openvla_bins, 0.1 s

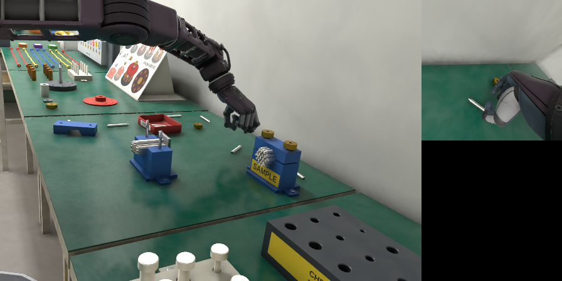R 71 -20 898, -8 92 39, 90 23 -37, 9, tips 14 24 91, 15 55 92, 5 36 62, -9 34 56, -18 33 50. Base. Camera 312, 11 -94 -32

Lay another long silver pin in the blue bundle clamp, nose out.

129 135 134 128 129 128 29 128 128 128 128 128 128 128 128 128 128 128 128 128 128 128 128 128 128
